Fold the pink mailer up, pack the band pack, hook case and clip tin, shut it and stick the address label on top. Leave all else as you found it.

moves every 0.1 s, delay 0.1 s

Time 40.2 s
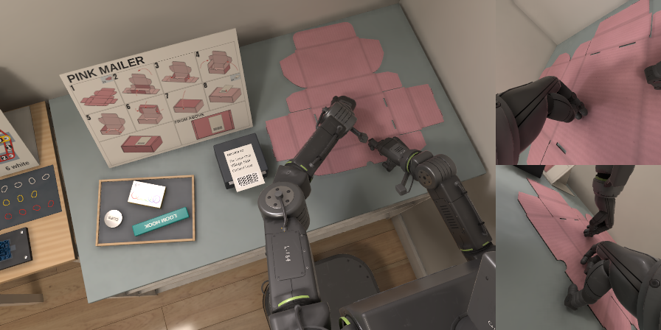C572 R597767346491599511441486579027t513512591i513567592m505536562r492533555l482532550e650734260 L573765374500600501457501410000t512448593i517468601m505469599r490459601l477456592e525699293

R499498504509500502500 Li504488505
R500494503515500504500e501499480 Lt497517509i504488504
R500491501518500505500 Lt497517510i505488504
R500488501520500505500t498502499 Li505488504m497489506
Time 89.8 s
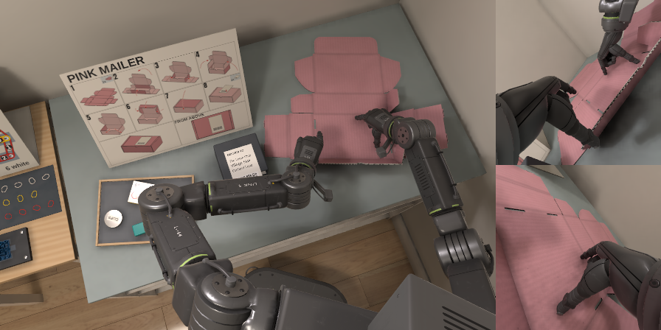C572 R590765364500600501449499586063t512487602i512589604m505537562r492534556l482533550e618712273 L548749343512594532468534412061t512511603i513411604m505463562r492467556l482467550e461708293

Ri501500500
hold
Rt501504502
Ri501501500 L500500500
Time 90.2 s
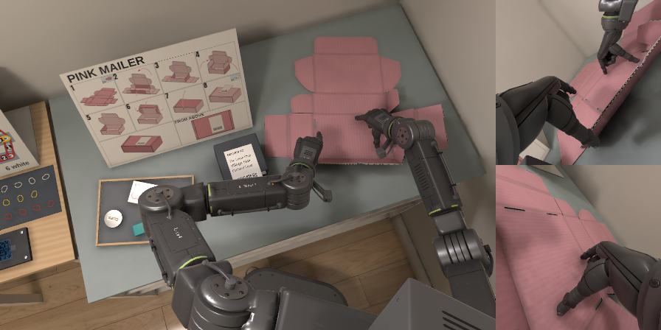C572 R590765364500600501449499586063t512487602i512588604m505537562r492534556l482533550e618712273 L548749343512594532468534412061t512511603i513411604m505463562r492467556l482467550e461708293

Rt502505502i502501500
Rt502506502 L500501501
hold
Rt502507502
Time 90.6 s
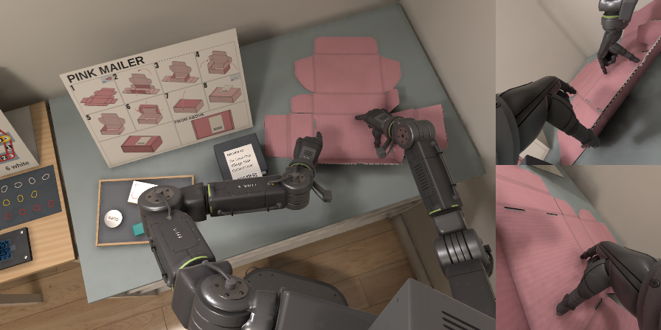C572 R591765364500600501450499586063t513487602i513589604m505537562r492534556l482533550e618712273 L548749343512594532468534412061t512511603i513411604m505463562r492467556l482467550e461708293

hold
Rt501508502
hold
Rt501509503 L500500501
L498507503
L496515505
Rt501509503 L494520506
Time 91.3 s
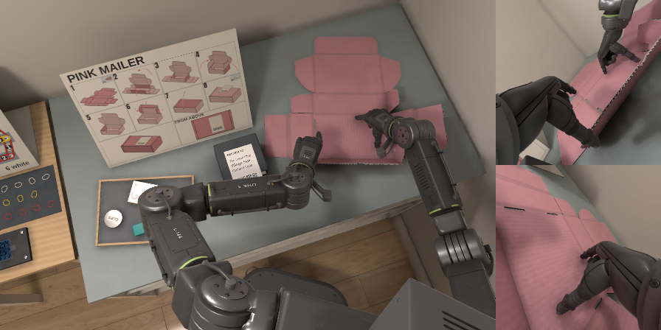C572 R591765364500600501450500586063t513488603i513590604m505537562r492534556l482533550e618712273 L548750343512594532468534412061t512511603i513411604m505463562r492467556l482467550e461709293

L494520506
Rt501510503i501499501 L495513508
L497504511
Rt502510503 L498497517500501500500
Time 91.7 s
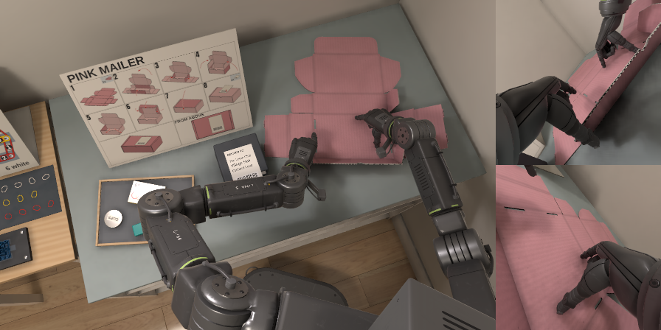C572 R591765364500600501450500586062t513488603i513590604m505537562r492534556l482533550e618712273 L546756346512594532468534412061t512511603i513411604m505463562r492467556l482467550e461709292

L499494522500503500500e499489511
Rt502510503i501498501 L502494529500506500500
L506494532500509500500
Rt502511503 L514495532500511500500
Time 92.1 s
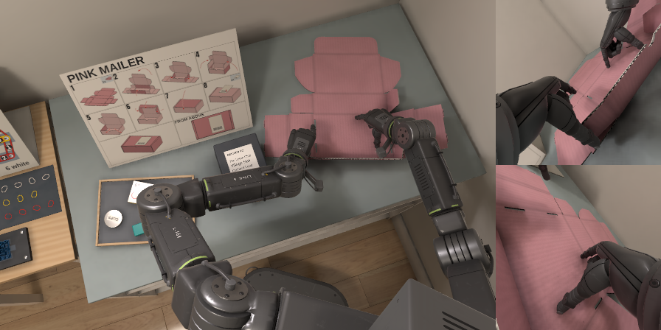C572 R591765364500600500450500586062t513488603i513590603m505537562r492534556l482533550e618712273 L545755353513594532464534413061t513511603i513411604m505463562r492467556l482467550e462706296

L521495528500512500500
Ri501498501 L529494521500512500500t500498501
L535494513500512500500
Rt502512503i501497501 L539495503500512500500
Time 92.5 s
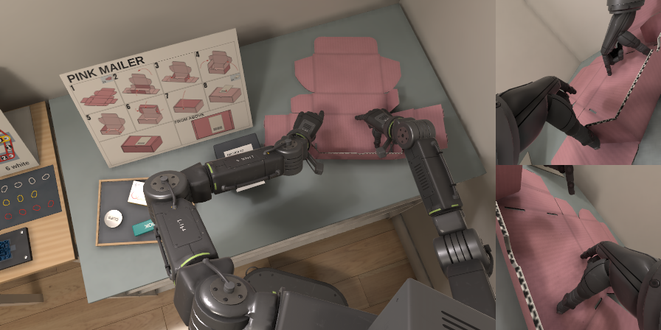C572 R591765364500600500450500586062t513488603i513590604m505537562r492534556l482533550e618712273 L553753362517594529452534419062t512512603i513411604m505463562r492467556l482467550e468703302

L540497495500511500500e524497513
L536499487500508500500t501497501e522501508
L531502483e519506503
Rt502513503 L523504480500498500500e515512496
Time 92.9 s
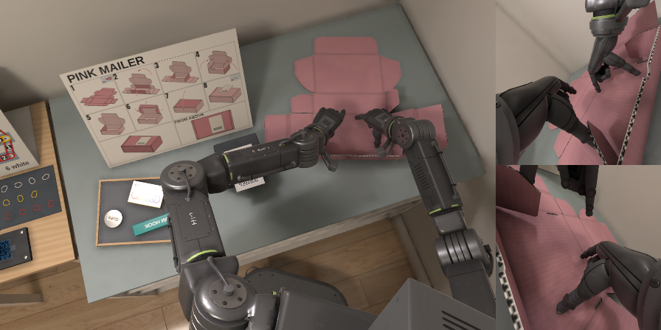C572 R591765364500600500449500586062t513488603i513590603m505537562r492534556l482533550e618712273 L566752361520594527443534425060t512510603i513411604m505463562r492467556l482467550e476703305

L516506481500494500500
L509506484500492499500
Ri501496502 L505505488500493499500t502501500
Rt502514504 L499497499500500500500
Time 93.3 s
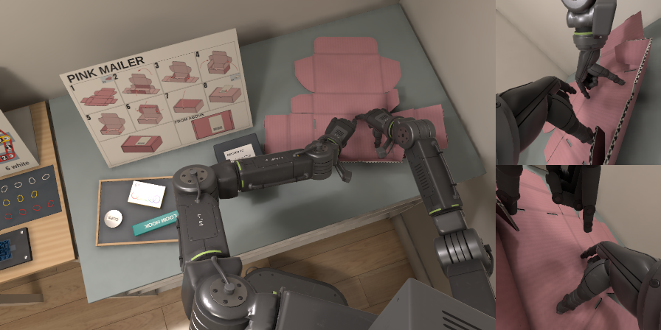C572 R591765364500600500449500586062t513488603i513590603m505537562r492534556l482533550e618712274 L571754354519594529448534422058t512508604i513411604m505463562r492467556l482467550e479708303

Rt501514504 L492487511500507500500t502502499
L482480521500508500500
L472479523500503500500t501502499
Ri500496501 L464480518500497500500t499501500
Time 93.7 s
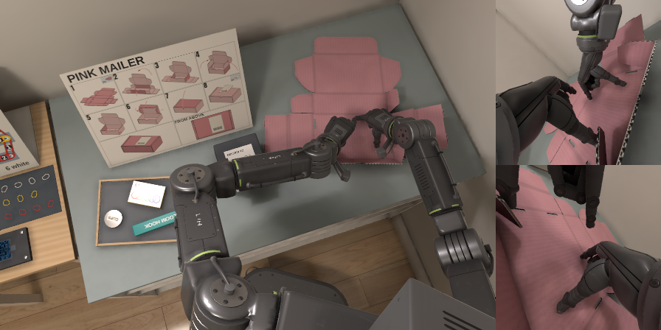C572 R591765364500600500449500586061t513489603i513589604m505537562r492534556l482533550e618712273 L568749358520594528444534425060t514510603i513411604m505463562r492467556l482467550e474703305

L462482512499492500500t499501500e472485498
Rt501514504 L472488506499493500500
Ri501497501 L485494503
L496499501500498500500
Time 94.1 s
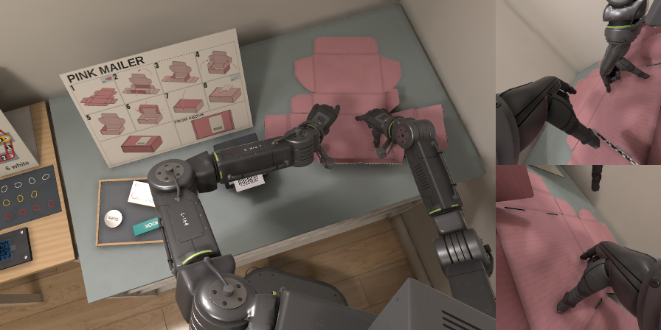C572 R591765364500600501449500586061t512489603i512588604m505537562r492534556l482533550e618712273 L556744361519594529449534421061t513511603i513411604m505463562r492467556l482467550e466699304

Rt502515504 L500500501
Ri501498501
hold
L500500501t500493502i500502501
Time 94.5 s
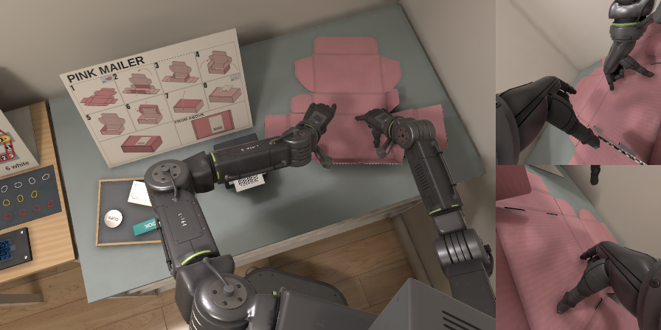C572 R591765364500600501450500586061t513489603i513589604m505537562r492534556l482533550e618712273 L556743362519594529450534420061t513511603i513411604m505463562r492467556l482467550e466699304

R500512498t502515503 L495499502t500490499i500507501
R501513497 L488497505t500486495i500511497
L480497512499501501500t500488489i500512493
L476498519498501502500t500489488i500512487
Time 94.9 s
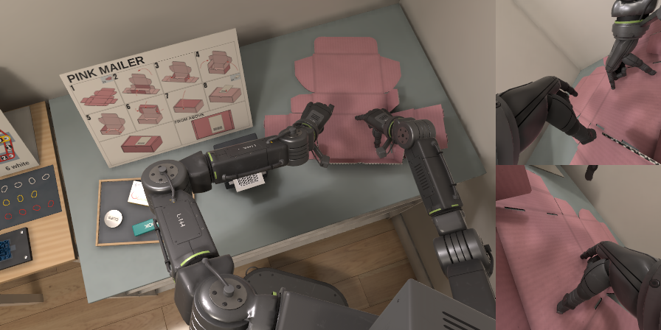C572 R591765364500600500449500586061t512489603i513589604m505537562r492534556l482533550e618711274 L552743363518594529450534421040t513496600i513423602m505463562r492467556l482467550e464697304

L476504526496502503500t500494492i500510489
L480510531495503504500t500494498i500505499m500500499r500500499
L484514534494504504500t500501499i500499498m499500500
Rt502515504 L486515536493503505500t500498500i500501499m500501500
